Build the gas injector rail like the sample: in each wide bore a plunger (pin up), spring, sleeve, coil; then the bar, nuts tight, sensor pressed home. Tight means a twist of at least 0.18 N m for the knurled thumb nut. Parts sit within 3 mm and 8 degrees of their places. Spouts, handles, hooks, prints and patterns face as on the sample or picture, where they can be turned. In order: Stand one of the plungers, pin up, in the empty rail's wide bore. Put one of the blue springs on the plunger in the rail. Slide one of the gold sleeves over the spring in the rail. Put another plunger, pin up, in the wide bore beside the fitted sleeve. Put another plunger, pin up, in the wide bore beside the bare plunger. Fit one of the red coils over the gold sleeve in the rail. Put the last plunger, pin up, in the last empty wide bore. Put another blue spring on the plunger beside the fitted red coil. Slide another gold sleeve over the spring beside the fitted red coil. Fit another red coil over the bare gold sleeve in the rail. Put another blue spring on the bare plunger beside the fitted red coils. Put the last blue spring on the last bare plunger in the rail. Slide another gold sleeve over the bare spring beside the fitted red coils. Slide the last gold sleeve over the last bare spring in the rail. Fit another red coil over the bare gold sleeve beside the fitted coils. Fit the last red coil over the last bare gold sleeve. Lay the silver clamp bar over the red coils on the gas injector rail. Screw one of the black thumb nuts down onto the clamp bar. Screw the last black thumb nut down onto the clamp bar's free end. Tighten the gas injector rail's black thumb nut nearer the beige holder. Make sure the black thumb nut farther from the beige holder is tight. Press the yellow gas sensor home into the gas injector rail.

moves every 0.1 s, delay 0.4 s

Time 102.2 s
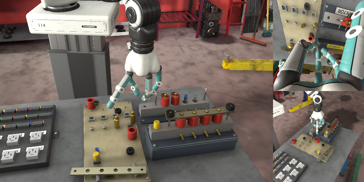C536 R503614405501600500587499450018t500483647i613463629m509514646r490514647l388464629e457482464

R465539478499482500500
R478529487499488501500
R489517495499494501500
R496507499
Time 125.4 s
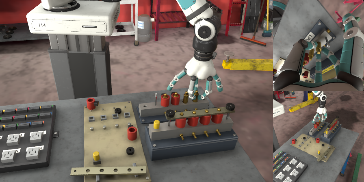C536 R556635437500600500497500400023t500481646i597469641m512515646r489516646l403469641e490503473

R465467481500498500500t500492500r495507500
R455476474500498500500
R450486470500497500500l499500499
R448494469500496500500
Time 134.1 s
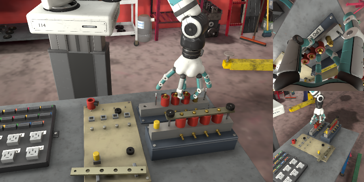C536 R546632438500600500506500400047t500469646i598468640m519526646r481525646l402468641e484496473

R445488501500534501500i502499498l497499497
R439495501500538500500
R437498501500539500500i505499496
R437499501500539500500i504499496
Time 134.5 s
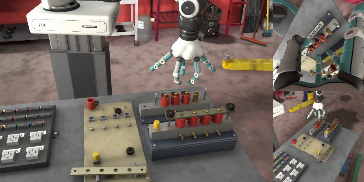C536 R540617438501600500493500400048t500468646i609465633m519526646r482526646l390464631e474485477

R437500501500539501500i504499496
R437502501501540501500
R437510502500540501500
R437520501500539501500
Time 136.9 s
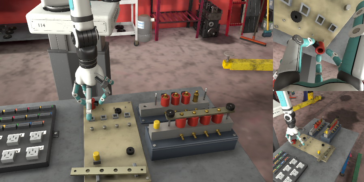C536 R460643437500600500403500525049t500468646i613463629m519526646r481526646l389464631e449482459

Rt500499500m499500500r500501500
Rt500503499i499500501m498498499r502498499l499500499
Rt500506497i495501504m497495497r503495497l502501502
R499497501t500509496i494502505m496494497r505493497l505502505
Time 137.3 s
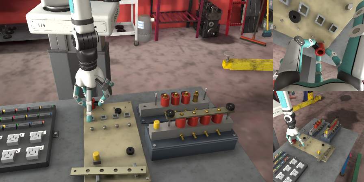C536 R460645437500600500403500525042t500471646i613463629m517523646r483523646l389464631e449483458

R500492501i494502505l507502506
R503481501500497500500i494502505m495494497l507502506
R509471501500494500500i494502505l506502504
R523462502500486500500i494502504l504501503
R538457502500477500500i494502504l504501503
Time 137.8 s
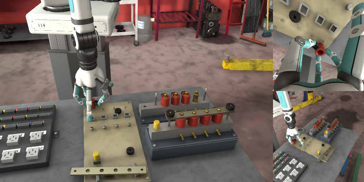C536 R460644437500600500403500525039t500473646i608465633m517522646r483522646l392465634e449483458

R551456501500469500500i494502504l504501503
R558459501500465500500i493502504r505494497l501501501
R560467501501464500500i493502504
R560477501501464500500i493502504l499500499
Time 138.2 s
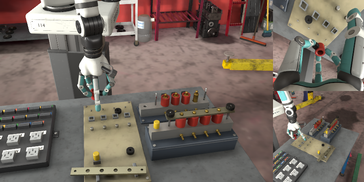C536 R467631437500600500401500510039t500473646i601467638m516522646r483522646l399467639e447475469

R560488500501463499500
R561496500500463499500
R560499501500464499500
R560500502500464499500
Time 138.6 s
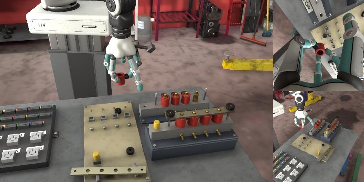C536 R489617438499600499406499467039t500473646i594469642m516522646r483522646l401468641e449471481

R560499501500464499500
R560500501500464500500
R558501501500464500500
R555504501500466499500
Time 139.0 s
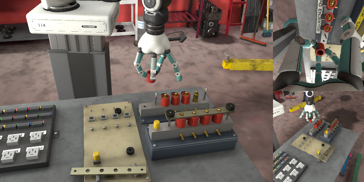C536 R515614438499600500437499423039t500473646i590470645m516522646r483522646l405469643e460476480

R543512501500474499500
R529519501500482499500
R514517501500490499500
R504510500
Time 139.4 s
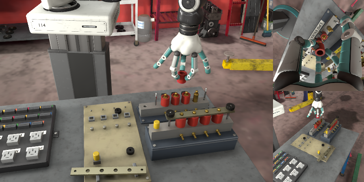C536 R544614439499600500492500400039t500473646i590471645m516522646r484522646l405469643e474485478

R500504501
R499501501
hold
hold
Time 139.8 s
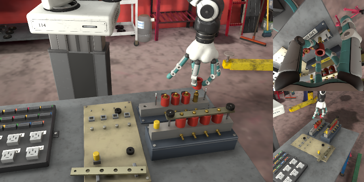C536 R555621439499600500515500401039t500473646i590471645m516522646r484522646l405469643e484494476

R499501500
R499503500
R499504501
R499504501
R498506501
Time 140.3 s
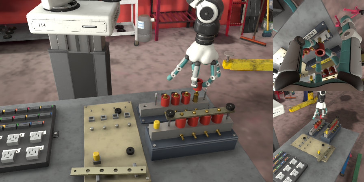C536 R556622439500600500515500401039t500473646i590471645m516522646r484522646l405469643e485495476

R498508501
R499509501
R500509500
R499509500
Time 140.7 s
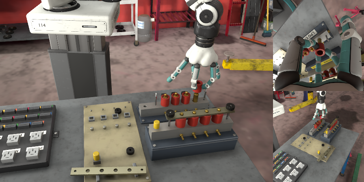C536 R556624439500600500515500401039t500473646i590471645m516522646r484522646l405469643e486496476

R499508501
R499508501
R499507501
R499506500
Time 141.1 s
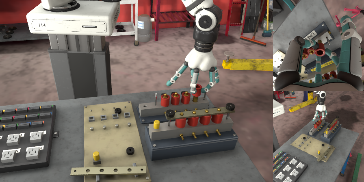C536 R556629439500600500515500401039t500473646i590471645m516522646r484522646l405469643e487498475

R499505500
R499505501
R499505501t500505498m496496498r505496498l497499498
R499503501t500502499m499499499r502499499l499500499
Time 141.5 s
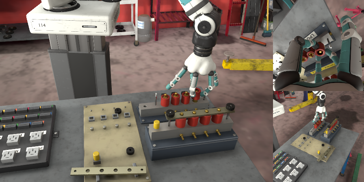C536 R556633439500600500515500401039t500473646i590471645m516522646r484522646l405469643e488501474

R499502501t500499500m500501500r499500500l499500500
Rr499500500
Rt500499500m500501500r499501500l498499499
Rt500499500m501501500
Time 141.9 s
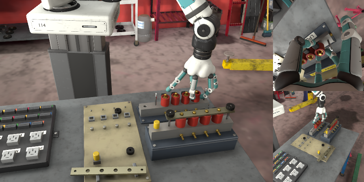C536 R556635439500600500515500401039t500473646i590471645m517522646r484522646l405469643e489502474

Rt500497500i504499498m502502500r499503500l497499498
hold
Ri511496493m501502500r499502500l493498495
R499496500t500498500i513496492l488496491
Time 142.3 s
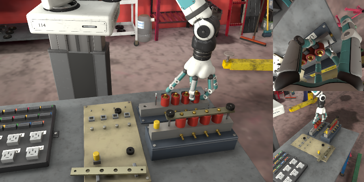C536 R556636439500600500515500401042t500472646i590471645m517523646r482523647l405469643e490503474

R499492500t500501500i518494487m499499500r501498500l484494487
R498482500t500504500m497496500r503496500
R497472500r503496500l492497493
R492462493t500504500m497497500r502497500
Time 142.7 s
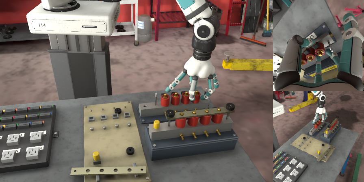C536 R556636439500600500515500401048t500469646i597468641m519526646r481526647l402469641e490503474

R483458485t500502499m498498499r502497499l499500499
R472458473t500500501m500499500r501499500
R464463465500501500500t500501500m500499500r501499500
R459474459t500504499i499501501m498497499r502497499l502501501
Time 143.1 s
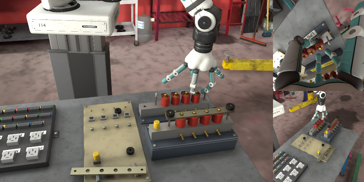C536 R555627439500600500515500401040t500472646i612463630m516523646r484523647l388463630e487498475

R458485458500502501500t500501500i500500499m499500500r500499500l500500499
R458494457i501500499r499501501
R458498458500501500500m501501501r499502501l498499499
R457499458500501500500l500500501
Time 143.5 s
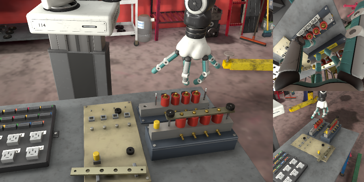C536 R543611426501600500514500401036t500474646i612463630m516521646r485521646l388463630e476488473

R457498458l500500501
R457499458499502501500
R457499458
R457500458500502500500
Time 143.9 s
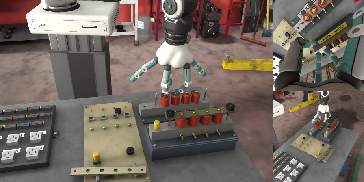C536 R528609409501600500513500401035t500474646i613463629m515521646r485521647l387463629e467486467

R457501458
R457508458
R458518459499501501500
R463529463499502501500
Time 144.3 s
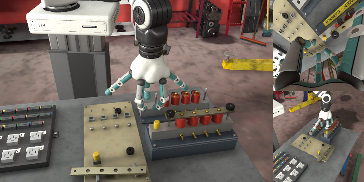C536 R508608388500600500510500401036t500474646i613463629m515521647r485521647l388463630e460487458

R469537470
R479542481
R489542491
R496537498
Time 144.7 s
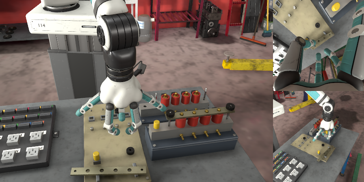C536 R490614370500600501508501400036t500474646i613463629m516521647r485521647l388463630e454493448

R499531501
R499520502
R499510501
R499502501
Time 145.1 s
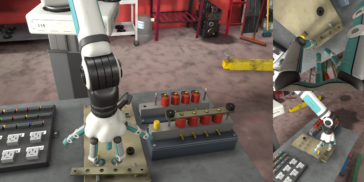C536 R483632362500600501508501400036t500474646i613463629m516521647r485521647l388463630e452506437

hold
hold
hold
R500504501500501499500
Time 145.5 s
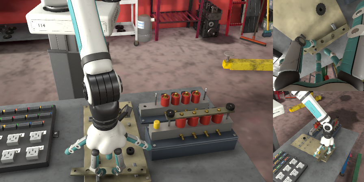C536 R483640362500600500508500400036t500474646i613463629m516521647r485521647l388463630e453511434

R500510501
R500512501
R500510501
R500508501
R499506501t500501500m499498500r501498500
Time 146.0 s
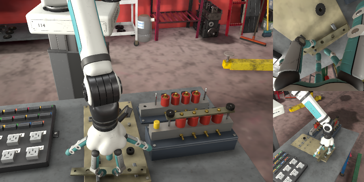C536 R483642362500600500507500400036t500474646i613463629m516521647r485521647l388463630e453512434

R499504501t500505500m497496500r503495500
R499503501m497496500
Rt500505500m497496500r504495500
Rt500505500m497496499r504495499
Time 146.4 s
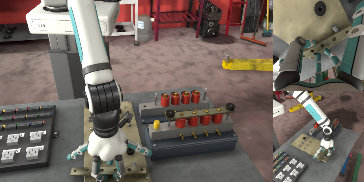C536 R483646362500600500507500400036t500474646i613463629m515521647r485521647l388463630e454515433

Rt500499500m499499499r504495499
Rt500503498i499500501m498497498r502497498
Rt500510494i495501504m495492495r504493495l503501503
Rt500517491i494502505m493489494r507489493l506502505
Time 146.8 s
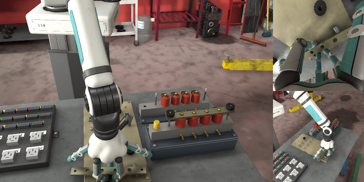C536 R483648362500600500507500400026t500479647i613463629m513517647r488517647l388463630e454516432

Rt500517491i494502505m493489494r507488493l506502505
Ri494502505m495489494r506488493l506502505
Ri494502505l506502505
Ri494502504l506502505
Ri494502504m496489494r505487493l506502504
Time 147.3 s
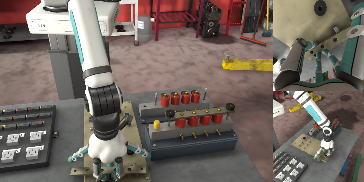C536 R483648362500600500507500400021t500481646i609464632m510515645r490515646l390464632e454516432

Ri494502504r504487493l503501502
Ri493502504m497489495l502501501
Ri493502504l503501502
R499497501
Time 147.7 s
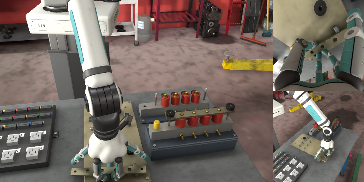C536 R483648362500600500507500400020t500481646i602467638m509515645r491515646l397467638e454516432

Ri496502502m497488495r504487493l504501502
hold
hold
R499497501i498500501m498488494r503486493l503501501
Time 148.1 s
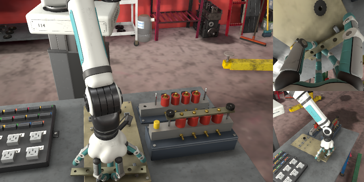C536 R483648362500600500507500400020t500481646i594469643m510515646r491515646l402468641e454516432

R499493501
R499485501l503501502
R499477501r503487493l503501501
R499469501
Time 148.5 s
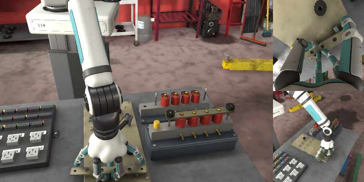C536 R483647362501600500507500400020t500481646i590471645m510515646r491515646l406469643e454516432

R500465502500501500500
R501464503
R503464506500500500500m499488495r502487494
R509464512500499500500
